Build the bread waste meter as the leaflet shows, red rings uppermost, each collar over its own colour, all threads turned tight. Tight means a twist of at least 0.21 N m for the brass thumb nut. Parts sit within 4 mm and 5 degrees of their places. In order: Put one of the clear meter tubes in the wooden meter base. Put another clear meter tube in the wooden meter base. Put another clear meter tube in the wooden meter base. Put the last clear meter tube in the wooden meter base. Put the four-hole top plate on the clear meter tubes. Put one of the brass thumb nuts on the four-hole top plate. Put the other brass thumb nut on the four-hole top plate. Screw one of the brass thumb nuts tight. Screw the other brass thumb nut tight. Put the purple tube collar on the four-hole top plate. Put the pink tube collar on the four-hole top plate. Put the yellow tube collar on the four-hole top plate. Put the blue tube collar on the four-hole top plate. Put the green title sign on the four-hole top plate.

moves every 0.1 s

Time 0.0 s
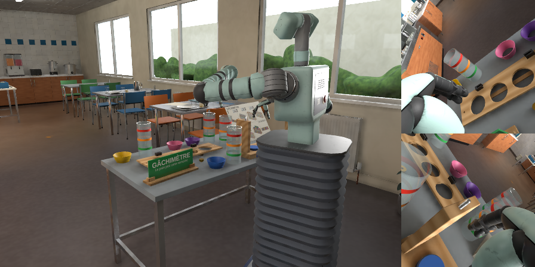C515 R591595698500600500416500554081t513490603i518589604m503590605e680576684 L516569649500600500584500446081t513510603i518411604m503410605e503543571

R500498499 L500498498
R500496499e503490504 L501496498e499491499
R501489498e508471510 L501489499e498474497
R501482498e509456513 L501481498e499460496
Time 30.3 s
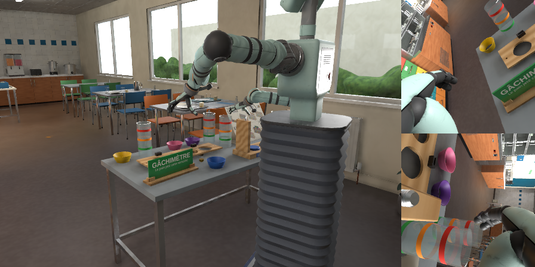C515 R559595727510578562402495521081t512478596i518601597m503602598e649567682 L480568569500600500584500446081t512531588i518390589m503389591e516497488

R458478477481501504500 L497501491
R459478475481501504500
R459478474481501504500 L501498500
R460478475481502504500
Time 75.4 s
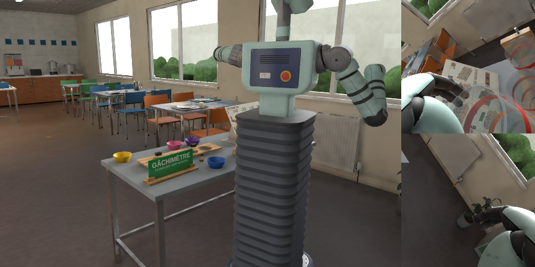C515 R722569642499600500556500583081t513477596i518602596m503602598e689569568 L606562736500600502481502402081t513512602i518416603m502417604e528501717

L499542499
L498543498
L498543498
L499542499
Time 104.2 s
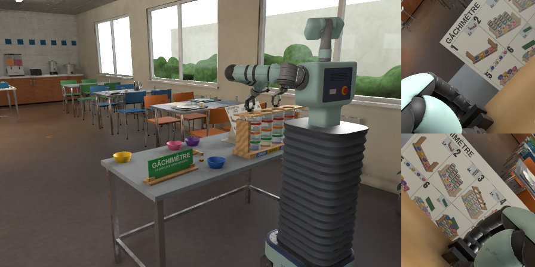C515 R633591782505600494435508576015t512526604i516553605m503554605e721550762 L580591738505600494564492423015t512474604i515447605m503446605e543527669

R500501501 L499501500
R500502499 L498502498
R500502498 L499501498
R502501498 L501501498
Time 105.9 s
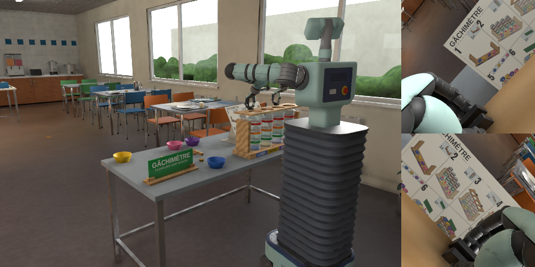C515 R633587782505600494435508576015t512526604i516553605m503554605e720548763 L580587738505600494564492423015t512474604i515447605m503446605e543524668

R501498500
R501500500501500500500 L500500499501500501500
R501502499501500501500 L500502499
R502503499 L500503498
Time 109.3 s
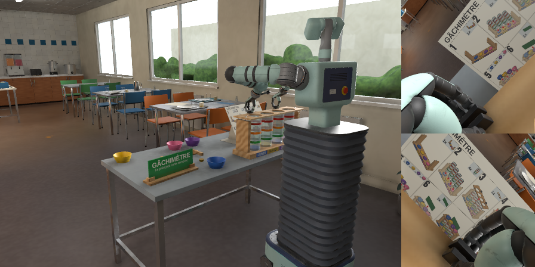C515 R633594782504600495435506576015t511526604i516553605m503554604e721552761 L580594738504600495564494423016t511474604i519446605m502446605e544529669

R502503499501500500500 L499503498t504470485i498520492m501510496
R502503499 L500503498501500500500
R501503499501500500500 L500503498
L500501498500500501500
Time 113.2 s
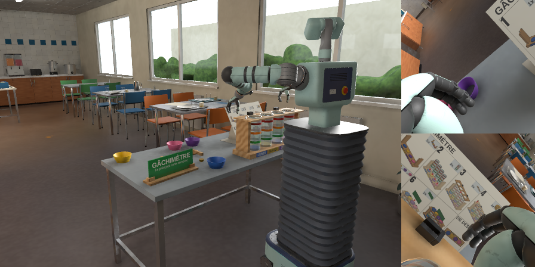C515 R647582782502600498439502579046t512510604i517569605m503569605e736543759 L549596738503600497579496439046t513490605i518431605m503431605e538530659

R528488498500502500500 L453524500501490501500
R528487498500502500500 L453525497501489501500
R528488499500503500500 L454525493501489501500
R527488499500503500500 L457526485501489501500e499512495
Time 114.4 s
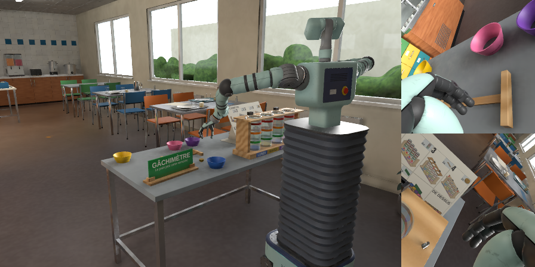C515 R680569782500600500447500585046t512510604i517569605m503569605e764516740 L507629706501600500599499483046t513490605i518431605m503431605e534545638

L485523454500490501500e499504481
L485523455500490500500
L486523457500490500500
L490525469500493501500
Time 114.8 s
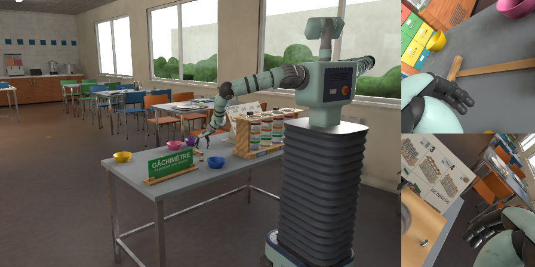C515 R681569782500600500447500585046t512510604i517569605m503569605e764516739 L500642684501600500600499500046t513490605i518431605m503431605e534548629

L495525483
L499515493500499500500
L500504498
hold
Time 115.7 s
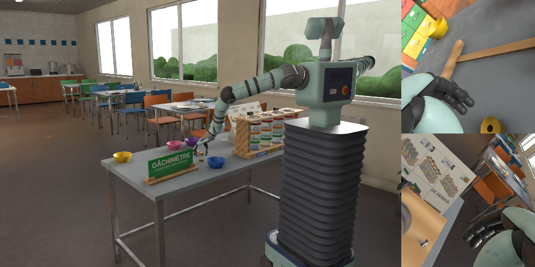C515 R681569782500600500447500585046t512510604i517569605m503569605e764516739 L499651680501600500600499504046t513490605i518431605m503431605e536554630

L501518501
L500516500
L501509499
hold
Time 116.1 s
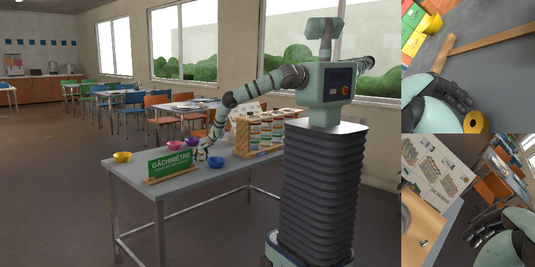C515 R681569782500600500447500585046t512510604i517569605m503569605e764516739 L499658680500600500600500504046t513490605i518431605m503431605e538559633

hold
hold
Lt500497500i500503500m500503500
Lt500491500i500508500m500508500
Lt500488500i500512500m500512500
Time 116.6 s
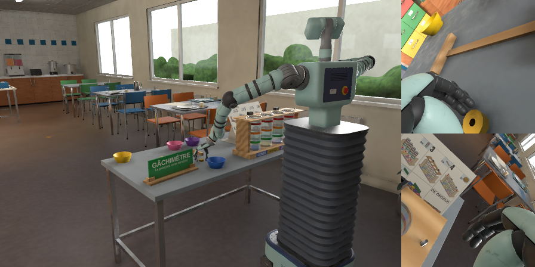C515 R681569782500600500447500585046t512510604i517569605m503569605e764516739 L499658680500600500600500504041t513487605i518434605m503434605e538559633

Lt500494500i500507500m500506500
Lt500490498i499507499m500504499
Lt500498500i500503500m500502500
Lt500495499i500504499m500502500
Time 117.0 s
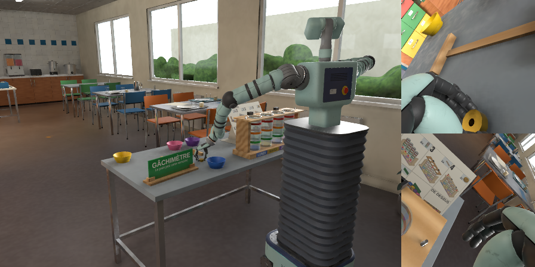C515 R681569782500600500447500585046t512510604i517569605m503569605e764516739 L499658680500600500600500503025t513479605i518442605m503442605e538559633

Lt501484496i500511497m500505499
Lt503473490i499517494m500508497
Lt503471488i499519493m501509496
Li499519493m501511496
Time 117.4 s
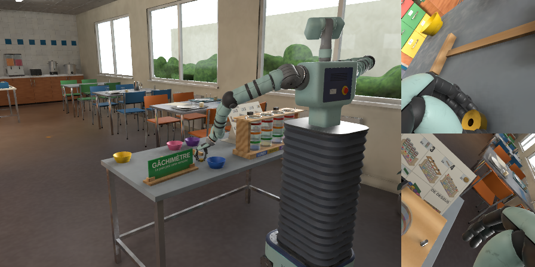C515 R681569782500600500447500585046t512510604i517569605m503569605e764516739 L499658680500600500600500503021t513476604i518444605m503443605e538559633

Lt503475490i499519494
Lt503476491i499518494m500510497
Lt502478492i499516495
Lt502481494i498513496m500508498
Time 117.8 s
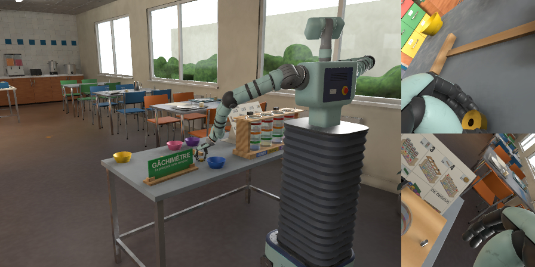C515 R681569782500600500447500585046t512510604i517569605m503569605e764516739 L499658680500600500600500503021t513476604i519444605m503443605e538559633

L501496500t501486496i498510497m501506498
L503481500500502500500t501488497i499508498m501505499e493484496
L507465501500505500500t501490497i500507498
L514456502500511500500m500504498
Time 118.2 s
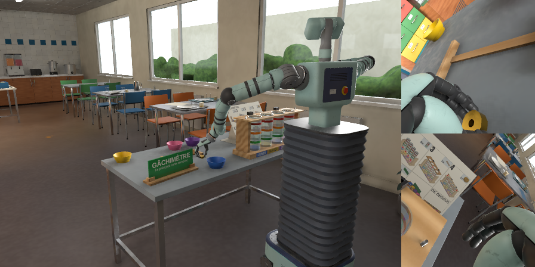C515 R681569782500600500447500585046t512510604i517569605m503569605e764516739 L500652681499600500600501501022t513477605i518444605m504443606e536553630

L519452504500515500500
L521451505500517499500t502486496i499508498m500505498
L522451505499517499500t502481494i499511497m500506498
L522451506499517499500t503478493i499514496m500508498e498466484
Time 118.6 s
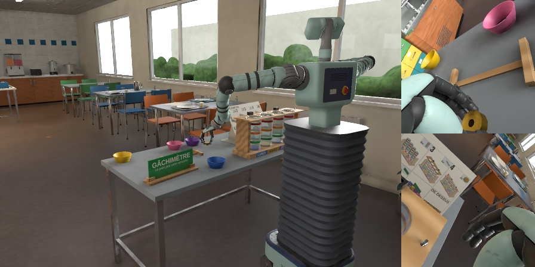C515 R681569782500600500447500585046t512510604i517569605m503569605e764516739 L508632683499600501598501479022t513478604i518444605m503443605e533538620

L522452506500517499500i499514495m500508497e500467484
L522451506500517499500e502469482
Re500500500 L522451505500517499500t502480493m501508497e504470483
L522451505500518500500t501481494i499512497m501507498
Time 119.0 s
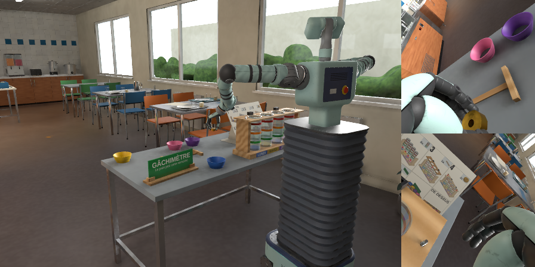C515 R681569782500600500447500585046t512510604i517569605m503569605e764515739 L518608687500600500587501451021t513477604i518445605m503444605e534523612

L522452505500518500500
L522450505499517499500
L523451506499517499500t501483495i499511497
L522452506500517499500t501485496i499510497m501506498
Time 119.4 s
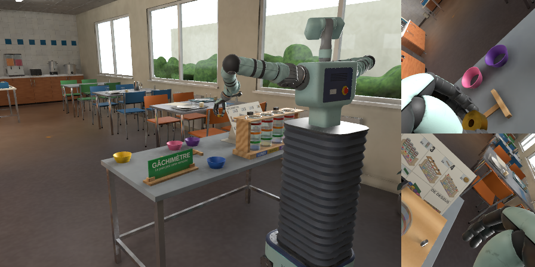C515 R681569782500600500447500585046t512510604i517569605m503569605e764516739 L528587689500600500572500430021t513477604i518444606m503443605e537513605

L521452505500517499500t501486496i499509497
L518459504500515500500t501487497i500508497m500505498
L514468503500511500500t501488497
L508481501500506499500m500505498
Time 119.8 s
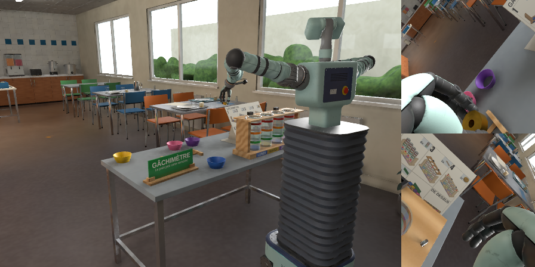C515 R681569782500600500447500585046t512510604i517569605m503569605e764516739 L536570692499600500555500416022t513478605i518445605m503444605e540507600

L503493500t501485496i499509498
Lt501483495i499510497m501506498
Lt501482495
Lt501483495
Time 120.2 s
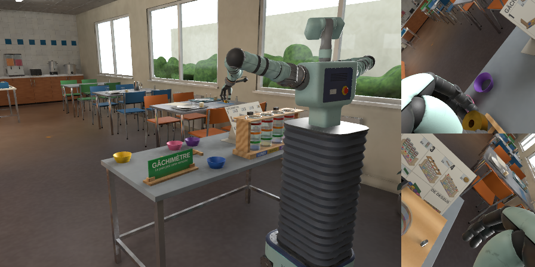C515 R681569782500600500447500585046t512510604i517569605m503569605e764516739 L536569692500600500553500415021t513478605i518445605m503444605e540507600

Lt501484495 B500497502
B499492504
B498487507
B498481511
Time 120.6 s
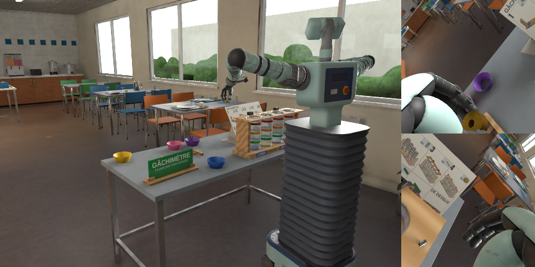C515 R681568783500600500446500584046t512510604i517569605m503569605e766516742 L537569691501600500554500416021t513478605i518445605m504444605e544507600

B497475514
B497470517
B497465519
B496460522
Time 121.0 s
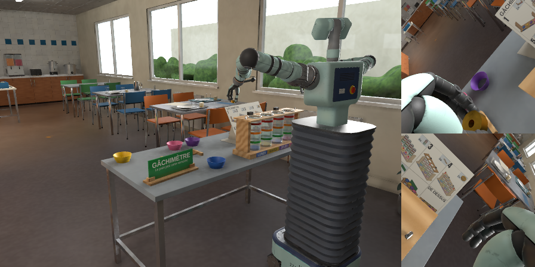C515 R687569790500600500442500581046t512510604i517569605m503569605e773515753 L549569691500600500559500419021t513478604i518445605m504444605e559507600

B495456525
R502499500 B495452527
B495447529
B495444532
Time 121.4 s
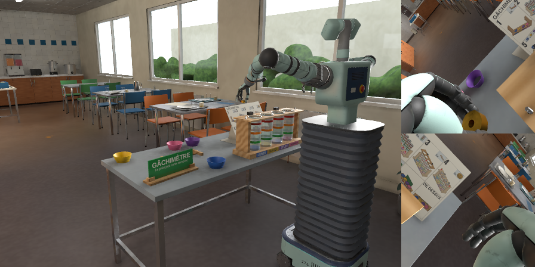C515 R694568801500600500435500576046t512510604i517569605m503569605e783516772 L565569691501600500565500424021t513478604i518445605m504444605e582507601

B495440534
B494437535
B494435536
B494433537
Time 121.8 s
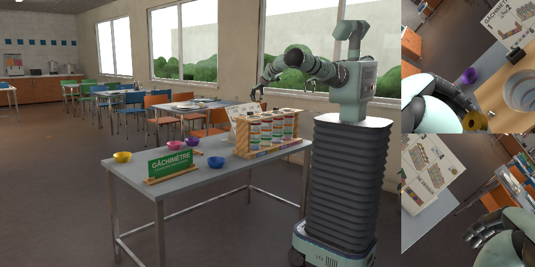C515 R701569815500600500428500570046t512510604i517569605m503569605e794516797 L583569693500600500572500431021t513478604i518445605m504444605e613507606

B494430539
B494430540
B494429540
B494428540
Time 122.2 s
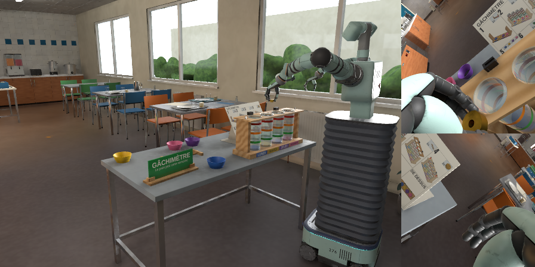C515 R710569836500600500419500559046t512510604i517569605m503569605e802516827 L609569698500600500581500441021t513478604i518445605m504444605e646507615

B494428540
B494428540
B494430539
B494431539
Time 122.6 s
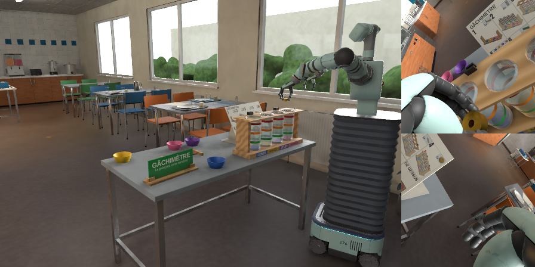C515 R715569856500600500413500549046t512510604i517569605m503569605e808516858 L632568707500600500588500452021t513478604i518445605m504444605e679507628

B494433538
B494435536
B494438535
B495440534
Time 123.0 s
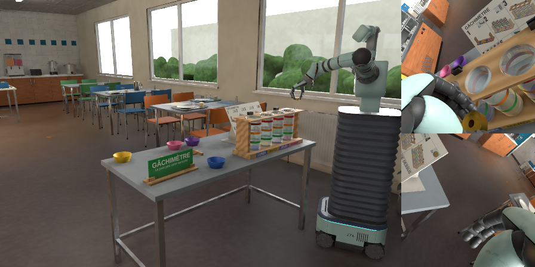C515 R717569872500600500408500540046t512510604i517569605m503569605e809516887 L649568716500600500592500461021t513478604i518445605m504444605e708507644

B495444531
B495448529
B495452527
B496455525
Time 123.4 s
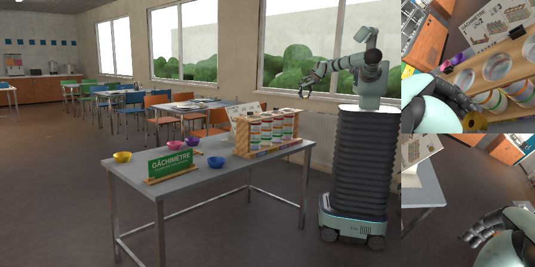C515 R717569889500600500405500530046t512510604i517569605m503569605e807516911 L666568727500600500596500471021t513478604i518445605m504444605e729507659

B496460522
B496466519
B497471517
B498476514
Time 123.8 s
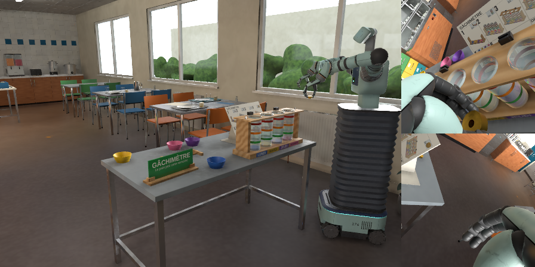C515 R717569899500600500403500524046t512510604i517569605m503569605e805516927 L675568734500600500597500476021t513478604i518445605m504444605e743507671

B498481510
B498486507
B499492505
hold
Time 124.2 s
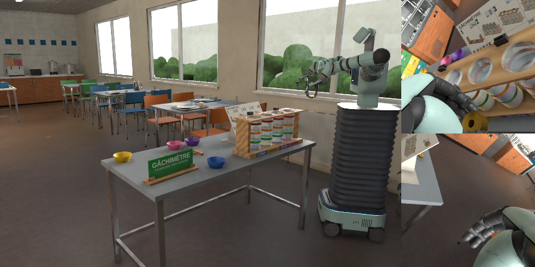C515 R716569904500600500402500521046t512510604i517569605m503569605e804516933 L680568737500600500598500479021t513478604i518445605m504444605e748507675

hold
hold
hold
Lt501483495m500507497
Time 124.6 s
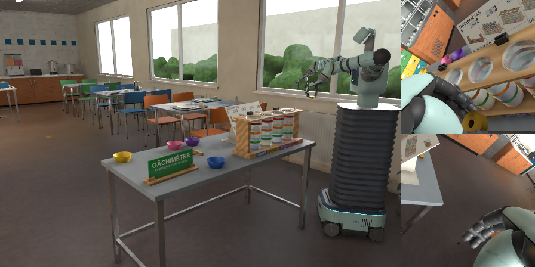C515 R715569903500600500402500521046t512510604i517569605m503569605e804516933 L679569736500600500598500479021t513478604i518445605m504444605e748507675

hold
hold
Lt501484495i499509497
Lt501488497i499507498m501505498
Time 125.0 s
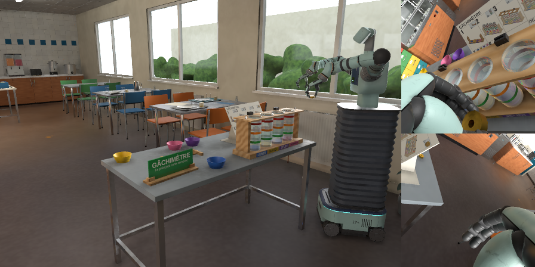C515 R716569903500600500402500521046t512510604i517569605m503569605e804516933 L680568737500600500598500479021t513478604i518445605m503444605e748507675

Lt501487497
B500499501
Lt501486496i500508498 B502496505
B506490511
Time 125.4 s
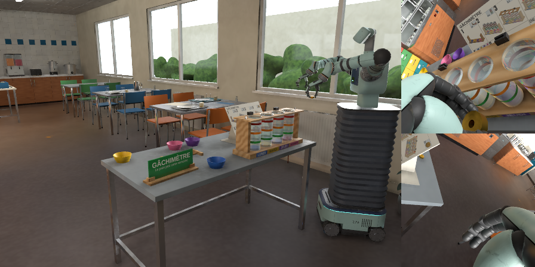C515 R715569903500600500402500521046t512510604i517569605m503569605e803516934 L680569736500600500598500480022t513478605i518445605m504444605e749507676

B510483518
Lm500506498 B513476525
B517470531
Lt501484495i499509497m500507497 B521465537
